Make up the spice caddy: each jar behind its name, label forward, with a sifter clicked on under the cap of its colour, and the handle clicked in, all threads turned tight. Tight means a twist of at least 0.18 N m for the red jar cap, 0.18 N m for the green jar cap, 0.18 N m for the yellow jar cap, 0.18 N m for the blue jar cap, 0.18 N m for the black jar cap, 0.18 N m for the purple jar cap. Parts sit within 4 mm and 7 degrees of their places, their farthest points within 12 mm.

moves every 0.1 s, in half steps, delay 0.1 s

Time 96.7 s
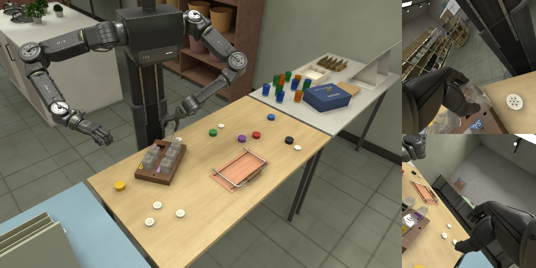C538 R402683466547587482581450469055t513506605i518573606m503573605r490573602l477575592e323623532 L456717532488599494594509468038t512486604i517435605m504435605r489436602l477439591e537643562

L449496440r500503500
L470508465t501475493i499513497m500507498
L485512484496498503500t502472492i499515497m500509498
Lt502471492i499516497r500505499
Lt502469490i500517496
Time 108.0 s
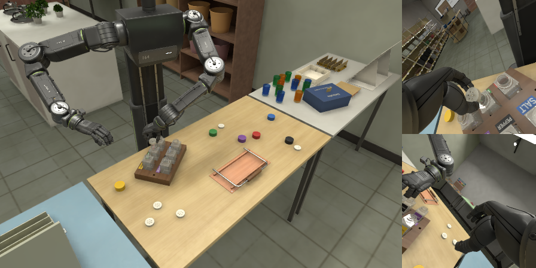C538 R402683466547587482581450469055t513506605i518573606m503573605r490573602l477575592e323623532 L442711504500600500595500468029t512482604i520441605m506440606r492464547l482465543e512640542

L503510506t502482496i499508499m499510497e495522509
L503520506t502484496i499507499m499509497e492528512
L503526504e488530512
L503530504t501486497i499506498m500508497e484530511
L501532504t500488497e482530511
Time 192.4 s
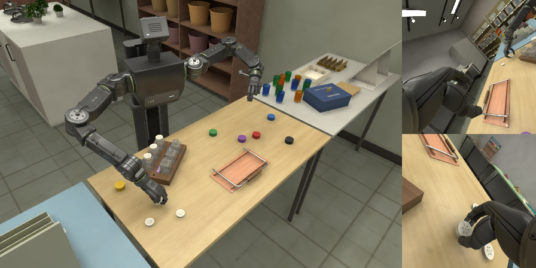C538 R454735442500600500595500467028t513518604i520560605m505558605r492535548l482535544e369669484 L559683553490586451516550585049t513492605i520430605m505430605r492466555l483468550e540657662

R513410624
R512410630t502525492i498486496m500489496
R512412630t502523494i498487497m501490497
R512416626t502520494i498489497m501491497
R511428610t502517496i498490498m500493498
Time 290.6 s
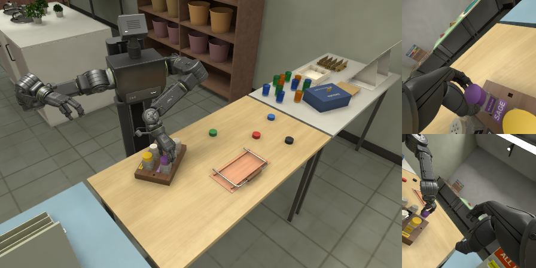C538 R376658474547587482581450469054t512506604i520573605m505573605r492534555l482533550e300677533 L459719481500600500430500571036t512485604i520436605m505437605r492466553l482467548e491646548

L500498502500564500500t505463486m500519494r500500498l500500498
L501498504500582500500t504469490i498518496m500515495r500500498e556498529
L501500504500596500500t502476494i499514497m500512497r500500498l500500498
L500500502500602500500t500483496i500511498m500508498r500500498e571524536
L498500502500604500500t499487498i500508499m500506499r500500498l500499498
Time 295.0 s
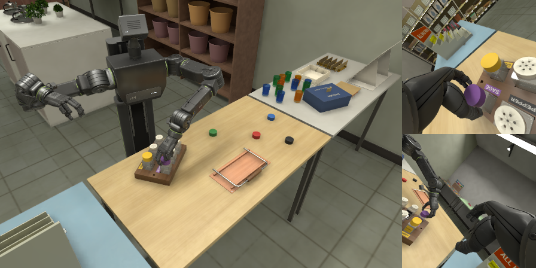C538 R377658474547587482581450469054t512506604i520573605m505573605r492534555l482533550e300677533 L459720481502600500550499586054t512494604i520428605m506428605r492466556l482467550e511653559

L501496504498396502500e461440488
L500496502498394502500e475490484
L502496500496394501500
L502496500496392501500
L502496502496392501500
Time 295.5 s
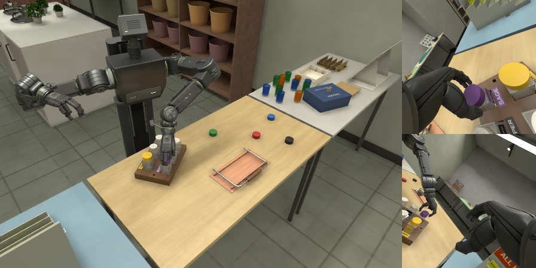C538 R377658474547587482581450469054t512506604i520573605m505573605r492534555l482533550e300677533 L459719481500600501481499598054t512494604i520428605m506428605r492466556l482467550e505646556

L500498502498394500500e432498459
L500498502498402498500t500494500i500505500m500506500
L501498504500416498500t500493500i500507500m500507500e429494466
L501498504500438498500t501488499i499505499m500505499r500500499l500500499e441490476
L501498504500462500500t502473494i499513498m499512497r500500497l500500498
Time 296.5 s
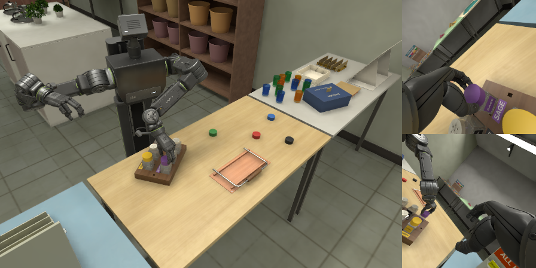C538 R376658474547587482581450469054t512506604i520573605m505573605r492534555l482533550e300677533 L459719481500600500432500573037t512485604i521435605m505437604r492466551l482466547e491645549

L500498502500570500500t503481496i498510499m500508499r500500498l500500498
L501502504500586500500t501486497i498508499m501505499r500500498
L501504504500594500500t501488498i499507499m501504499r500500498l500500498
L501506504500598500500t500489498i499507499r500499498e569528535
L500506502500598502500t500485498i499509499m500506499l500499499e567540533
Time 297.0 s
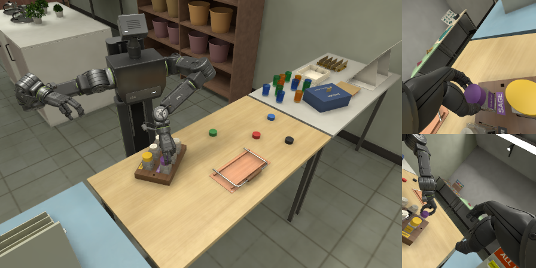C538 R377658474547587482581450469054t512506604i520573605m505573605r492534555l482533550e300677533 L459720481501600501484500599039t513486604i520435605m505436605r492466548l482466544e503646554

L500508502500600502500t501476495i499513498m500510498l500499499
L500510502500600502500t502470492i498516497m500513497r500499499
L498510502498592502500t503470491m500513496
L500510502498578502500t503472492m501512497
L500508502498558502500t503474493i498515497m501511497r499499499
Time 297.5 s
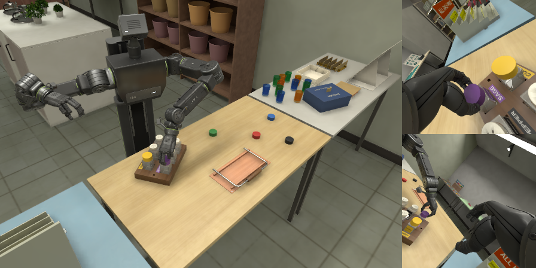C538 R377658474547587482581450469054t512506604i520573605m505573605r492534555l482533550e300677533 L459720481500600500541500591037t512485604i520435605m504437605r492465547l482465543e512653559

Lt502475493i498514497
Lt502478495i499512498m500509498
Lt502480495i499511498m500508498
L499508504502502500500t502480496
Lt502481496m501507498
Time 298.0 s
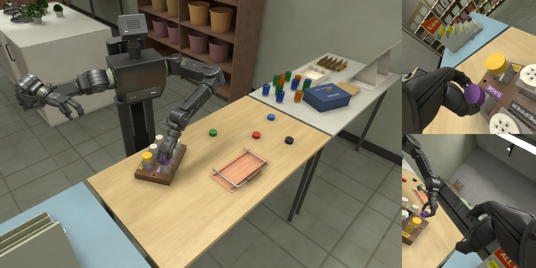C538 R376658474547587482581450469054t512506604i520573605m505573605r492534555l482533550e300677533 L459720481500600499554501584037t512486604i520435605m504437605r491464547l482465543e513657560

Lt502480495m501508498
Lt502478495i498511498
L501508504502504500500t502475494i498513498m500510498
L501508504502526500500t503472492i498515497m500512497
L500508502502552500500t503471492
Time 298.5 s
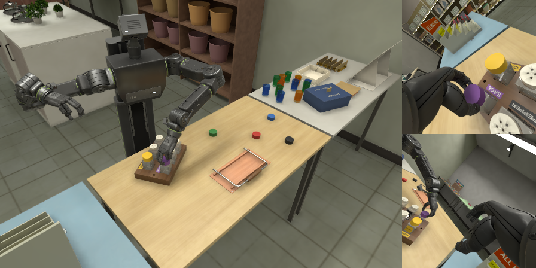C538 R376658474547587482581450469054t512506604i520573605m505573605r492534555l482533550e300677533 L459720481500600499557501582037t512486604i520435605m505437604r491464547l482465543e513657560

L500508502502574500500
L501508504502580502500t503472492
L501508504500562502500t503474493i498514497m501510497e483546483
Lt502476494i498513498m501509498
Lt501478495
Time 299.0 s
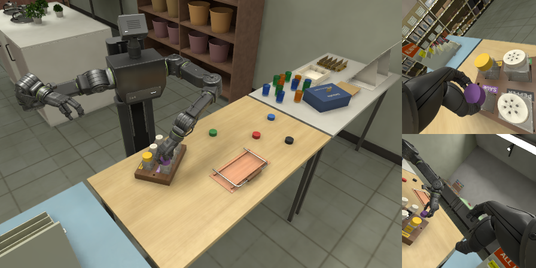C538 R376658474547587482581450469054t512506604i520573605m505573605r492534555l482533550e300677533 L459720481500600499587501550037t514486604i520435605m505437604r491464547l482465543e512667557

L499508506i498512498m500508498
Lt499479495
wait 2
L501508504502520500500t499476494i499514498m501510498
L500508502502540500500
L500508502502556500500
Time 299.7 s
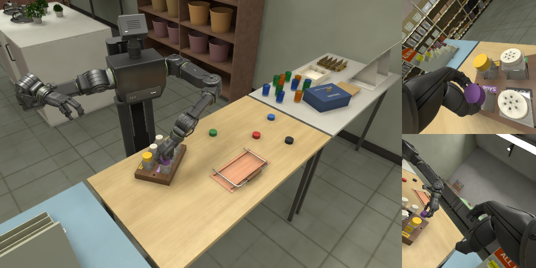C538 R376658474547587482581450469054t512506604i520573605m505573605r492534555l482533550e300677533 L459720481500600499589501545037t513485604i520435605m504436604r491464547l482465543e510669556

L500508502502560500500
L501508504502546500500
Lt496477494m501509498
hold
Lt494478494
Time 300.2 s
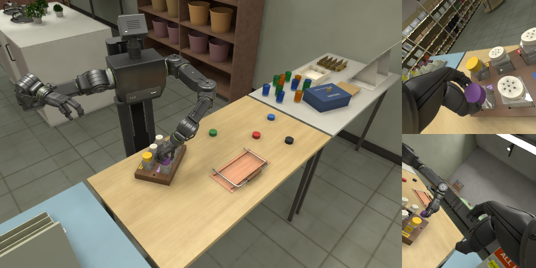C538 R376658474547587482581450469054t512506604i520573605m505573605r492534555l482533550e300677533 L459720480500600499599501517037t516485604i520434605m504437605r491464547l482465543e505672552

hold
hold
L499504506t497489498i499507499m501504499
L499500508t501500500i500501500m500501500
L499496508t500501500i500499500m500499500
L499494508502498500500t500501500i500498500m500499500
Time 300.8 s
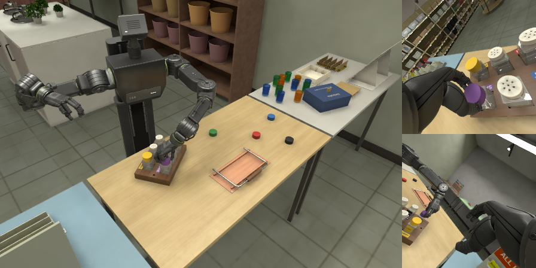C538 R377658474547587482581450469054t512506604i520573605m505573605r492534555l482533550e300677533 L459720481500600499599500516040t516487604i520433605m504436605r491464547l482465543e505672552

L499494508502482500500t499501500i500498500m500498500
L499496506500460500500t499502500i500497500m500497500e527484518
L499496504500434500500t498507500i500494500m501492500r500501503l500500501
L501498504500410500500t498506500i500496500l500502505e545450535
L501498504500396500500t498504500m501496501r500501506l500501503
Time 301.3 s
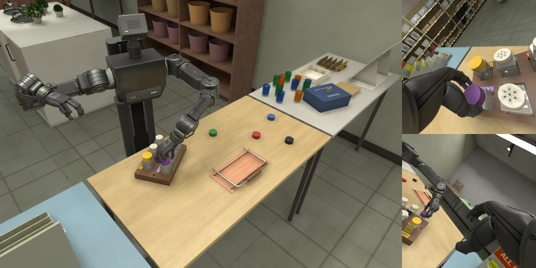C538 R377658474547587482581450469054t512506604i520573605m505573605r492534555l482533550e300677534 L459719481501600500586499552054t514494604i520427605m505427605r491465550l481467546e511668556

L501498504498390502500
L499498504498390502500t499500500l501500501e494396511
L499496504499388504500r500500502
L499496504498388502500l500500501
L502496502496390503500t499497500i500502500m500503500r500501502l500501503
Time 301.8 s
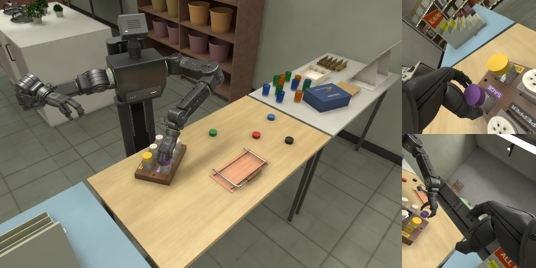C538 R376658474547587482581450469054t512506604i520573605m505573605r492534555l482533550e300677534 L459720482501600502526498597054t513494604i520427605m505427606r491466554l482467548e510649559

L502496502496402501500t500495500i500508500m500509500
L502496500496418501500t500495500i500510500m500505500l501500502
L500498502496446501500t500495500i500505500m500506500
Lt500496500i500504500m500504500
L500498502t500499500i500501500m500501499
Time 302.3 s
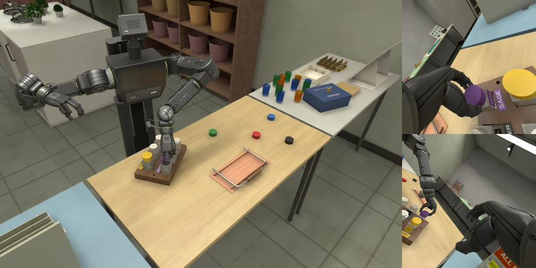C538 R377658474547587482581450469054t512506604i520573605m505573605r492534555l482533550e300677534 L459719481500600500483500599041t512489604i520435606m505435606r491466555l482467550e504646555

L502500502500500500500t501484497i499510498m500508497r500500499l500500499
L500504502502524500500t503468491i498517496m500515495r500500497l500500498
L500510502502548500500t505458483i498523493m499520492
L500510502500566500500t504461486i498521494m499518494l501500498
L501510504500572500500t503463487i498522494r500500498l501500498
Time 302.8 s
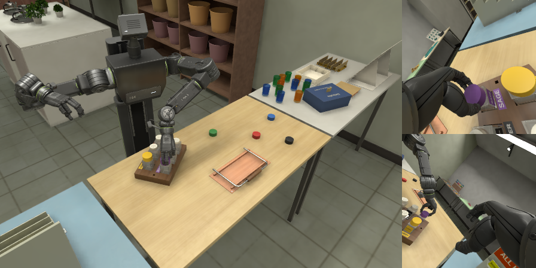C538 R377658475547587482581450469054t512506604i520573605m505573605r492534555l482533550e300677534 L459720481501600500506500600036t516486604i520436605m504439604r491467553l482467548e507647557

L500508502498554500500t501468490i498519496m501515496r500500498
Lt496475494i499516497m501510498r500500498l500500498
Lt493482496i499512498m501506499r500500498l500500498
Lt490487498i500510499m501504500r500500498
Lt489490498i501508499m502502500r500499498l500499498
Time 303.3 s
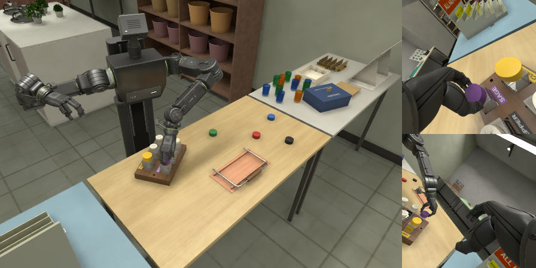C538 R376658474547587482581450469054t512506604i520573605m505573605r492534555l482533550e300677534 L459720481500600499524501597037t518487604i519436605m504439605r492467550l482467545e509649558

L499510504502504502500t491491499i501507499m502502500r500499498
Lt491487498i500509499m501503499
Lt491482496i500511498m501506498r500499499l500499499
Lt492476494i500514497m501508498
Lt492474493i500515497m501509498r500499499
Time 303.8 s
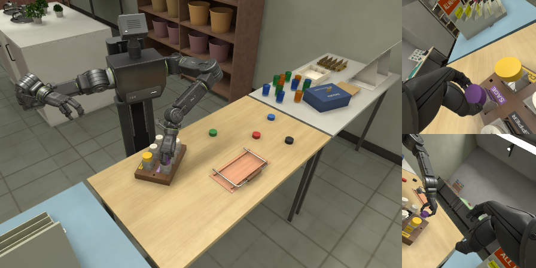C538 R377658474547587482581450469054t512506604i520573605m505573605r492534555l482533550e300677534 L459720481500600500524500597037t516487604i520436605m504439605r492465547l482465543e509649558

L497506507t495487498i500507499m500504499
L497502507t500501500i499500500m499500500r500501500
L497500507i500499500m500499500
L499496504t500502500i500499500m501498500
L499494504t499502500i500498500m501498500
Lt499503500i500497500m500497500
Lt498506500i500493500m500490500r500500503l500501503
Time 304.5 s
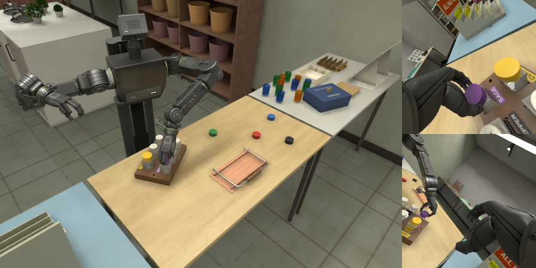C538 R376658474547587482581450469054t512506604i520573605m505573605r492534555l482533550e300677534 L459719481500600500525500597043t517490604i519433605m505436605r492466548l482465543e510649559

Lt497504500r500501503
Li501496500m501494501r500500506l501502503
Ll501501503
Lt499500500l500501503
Lt499500500r500500502l500500502
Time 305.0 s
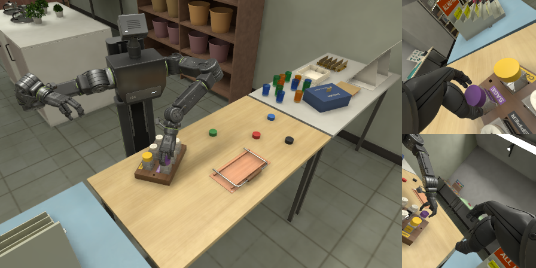C538 R377658474547587482581450469054t512506604i520573605m505573605r492534555l482533550e300677534 L459719481500600500525500597055t514494604i520427605m505427606r492466554l482467548e510649559

L501496504
L501488504l500500501
L505476507t499502500i500497500m500497500l500500501
L522466521500496500500e514474522
L543460537500492500500i500498500e529466540
L571470561500486500500t500501500e549468563
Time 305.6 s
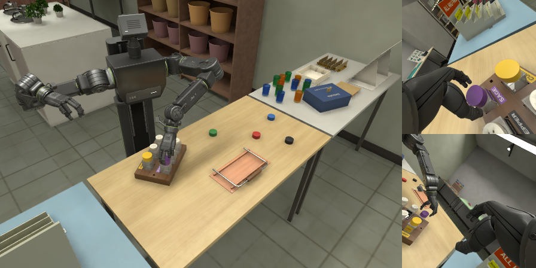C538 R376658474547587482581450469054t512506604i520573605m505573605r492534555l482533550e300677534 L461716482500600500524500597058t512496604i520425605m505425606r492466555l482467550e512645562

L595486579500482500500e567480582
L609502591500480500500e576492597
L616508596500478500500e575502605
L619512599500478500500e570508614
L619514599502476500500e565514619
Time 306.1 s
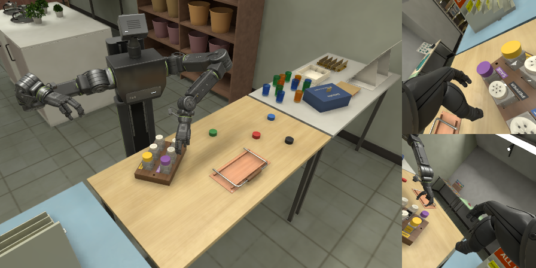C538 R377658474547587482581450469054t512506604i520573605m505573605r492534555l482533550e300677534 L480714498500600499512501599059t512496604i520425605m505424606r492466555l482467550e526643581

L619514599502478500500e563532627
L619514599502476500500e555544633
L621516601502478500500e546552638
L619516601502476500500e534558640
L621516601502478500500e523560642
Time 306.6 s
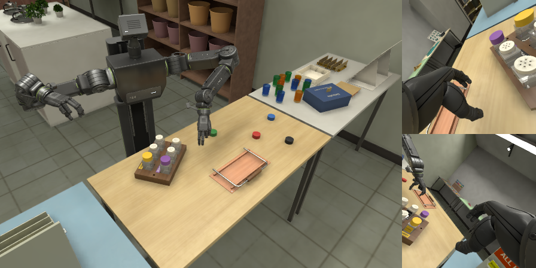C538 R377658474547587482581450469054t512506604i520573605m505573605r492534555l482533550e300677533 L503716517500600499496501600059t513496604i520425605m505424606r492466555l482467550e537651608

L621516601502476498500
L621514601502478498500
L621514601502476498500
L621514599502476500500
L619514599500476500500
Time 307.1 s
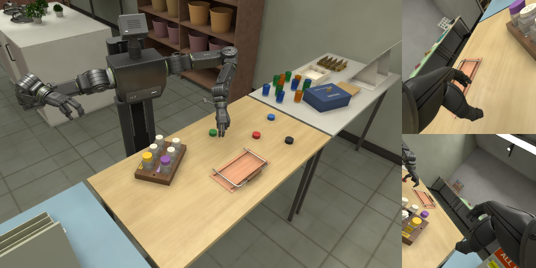C538 R377658474547587482581450469054t512506604i520573605m505573605r492534555l482533550e300677534 L530720539500600500479500598059t513496604i520425605m505424606r492466555l482467550e536663635

L619514599500478500500
L619516599500478500500
L619516599502478500500
L619514599502476500500
L619514599502476498500
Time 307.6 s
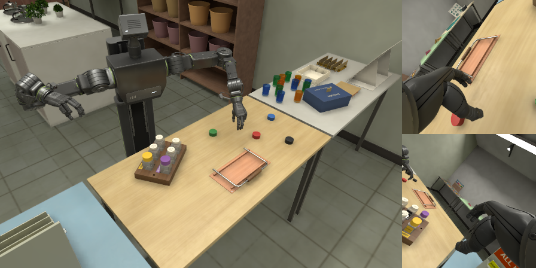C538 R377658474547587482581450469054t512506604i520573605m505573605r492534555l482533550e300677533 L551722556499600500466500594059t513496604i520425605m505424606r492466555l482467550e530671653

L619512599502476498500e473528541
L619514599502478498500e478520534
L618514597500478500500e484516523
L618514597500478500500e490508514
L618512597500476498500e495504507
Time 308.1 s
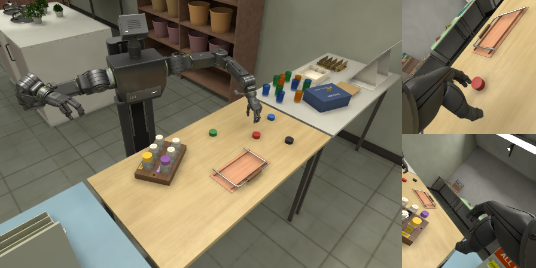C538 R377658474547587482581450469054t512506604i520573605m505573605r492534555l482533550e300677533 L575725576499600500451500587059t513496604i520425605m505424606r492466555l482467550e525675660

L618512597500476498500e503502495
L616512596502476498500e508498488
L604512588502480498500
L590512576502482498500
L564516554
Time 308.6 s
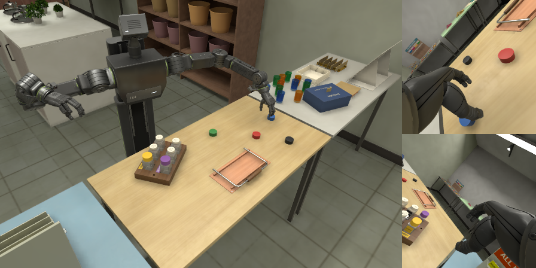C538 R377658475547587482581450469054t512506604i520573605m505573605r492534555l482533550e300677533 L597728595499600500438500579059t513496604i520425605m505424606r492466555l482467550e526674658

L540518534502492498500
L519516515
hold
L502502502
hold
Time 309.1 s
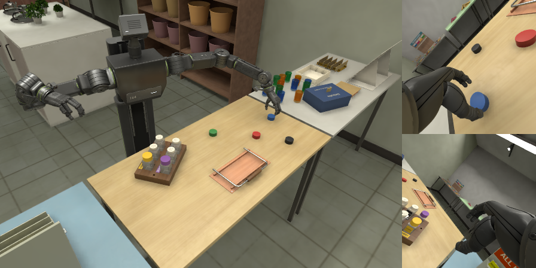C538 R377658474547587482581450469054t512506604i520573605m505573605r492534555l482533550e300677533 L604731601500600500435500576059t513496604i520425605m505424606r492466555l482467550e528673655

hold
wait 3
L496498499
hold
hold
hold
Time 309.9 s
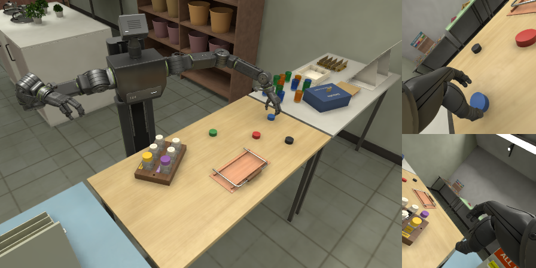C538 R377658474547587482581450469054t512506604i520573605m505573605r492534555l482533550e300677533 L604731600500600501435500576059t513496604i520425605m505424606r492466555l482467550e528673655

hold
L503506506
L507516507
L510532508
L510546508
L508548509
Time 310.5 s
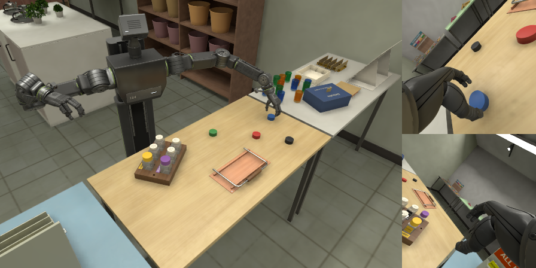C538 R377658474547587482581450469054t512506604i520573605m505573605r492534555l482533550e300677533 L606737601500600500435500576059t513496604i520425605m505424606r492466555l482467550e529673654

L505540505
L501524504
hold
hold
Lt500497500i500502500m500503500
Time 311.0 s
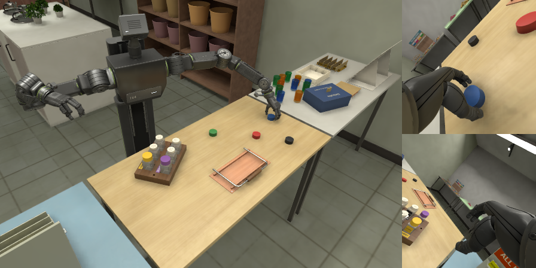C538 R377658474547587482581450469054t512506604i520573605m505573605r492534555l482533550e300677533 L606741602500600501435500576059t513496604i520425605m505424606r492466555l482467550e530672651

Lt500491500i500508500m500508500
Lt500488500i500512500m500512500
Lt500498500i500504500m500505500
Lt501489499i499505500m500506499r500500499
Lt502472493i499512498m500512496r500500498l501499498
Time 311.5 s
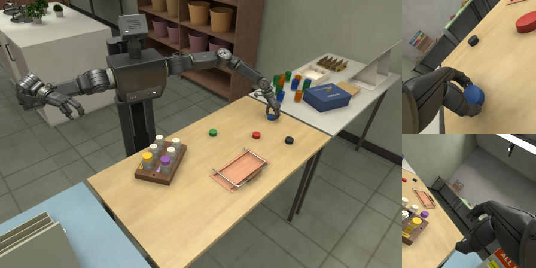C538 R377658474547587482581450469054t512506604i520573605m505573605r492534555l482533550e300677533 L606741602500600501435500576040t513486604i520434606m505434605r492466555l482467549e530672651

Lt504459484i498520495m499520493r500500497
Lt504460483i498521494m499521492
Lt504461484i498523494m499523492r500500498l500500498
Lt504465487i498521495m500521493r500500498
Lt503470490i498517496m500516495r500500498l500500498
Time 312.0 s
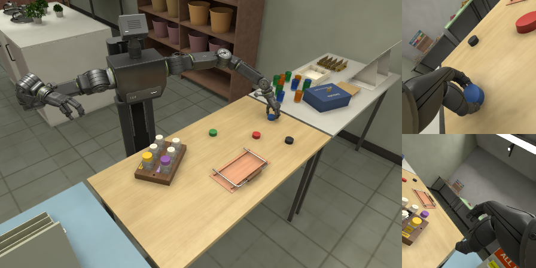C538 R377658474547587482581450469054t512506604i520573605m505573605r492534555l482533550e300677533 L606741602500600501435500576036t513484605i520435605m504435605r492466551l482466546e530672651

Lt502477494i499512498m501512497r500500498l500500498
Lt501483496i499509499m501509498r500500498
Lt500488498i499506499m501507499r500500498l500499498
Lt500491498i499505499m500505499r500499498
Lt500492499i499504500
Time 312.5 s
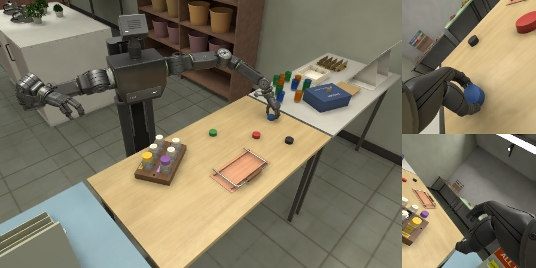C538 R377658474547587482581450469054t512506604i520573605m505573605r492534555l482533550e300677533 L606741602500600501435500576039t513486605i520435605m506435605r492466548l482466544e530672651

Lt500487498i499506499m500507498
Lt501479495i499510498m500511497r499498500
Lt503470491i499515497m500515495
Lt503470491
Lr500499499
